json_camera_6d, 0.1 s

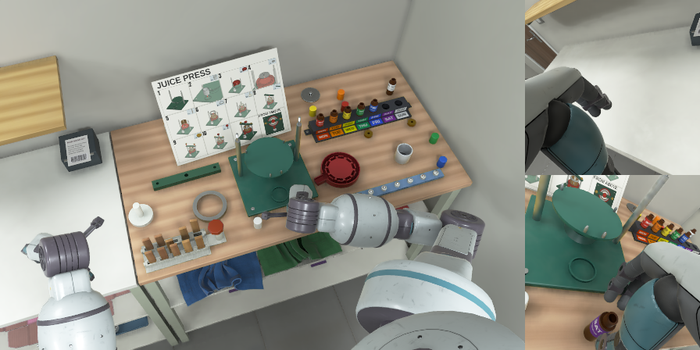R 107 122 1489, 2 53 85, 17 -84 52, 45, tips 21 26 153, 34 91 155, 9 91 154. L -494 222 1188, 2 54 84, 91 34 -23, 119, tips 21 13 152, 30 -130 154, 6 -130 154. Base. Camera 1406, -1 -54 -84
{"right": {"position": [0.107, 0.122, 1.489], "rotation": [-0.985, -0.136, 0.105, 0.171, -0.836, 0.521], "gripper": 0.045, "thumb": [0.021, 0.026, 0.153], "index": [0.034, 0.091, 0.155], "middle": [0.009, 0.091, 0.154]}, "left": {"position": [-0.494, 0.222, 1.188], "rotation": [0.415, -0.772, 0.482, 0.910, 0.343, -0.234], "gripper": 0.119, "thumb": [0.021, 0.013, 0.152], "index": [0.030, -0.130, 0.154], "middle": [0.006, -0.130, 0.154]}, "base": [0.000, 0.000, 0.000]}

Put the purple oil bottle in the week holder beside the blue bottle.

{"right": {"position": [0.107, 0.133, 1.507], "rotation": [-0.985, -0.137, 0.103, 0.171, -0.836, 0.521], "gripper": 0.045, "thumb": [0.022, 0.025, 0.153], "index": [0.034, 0.090, 0.155], "middle": [0.009, 0.090, 0.154]}, "left": {"position": [-0.494, 0.222, 1.188], "rotation": [0.415, -0.772, 0.482, 0.910, 0.343, -0.233], "gripper": 0.119, "thumb": [0.021, 0.013, 0.152], "index": [0.030, -0.130, 0.154], "middle": [0.006, -0.130, 0.154]}, "base": [0.000, 0.000, 0.000]}
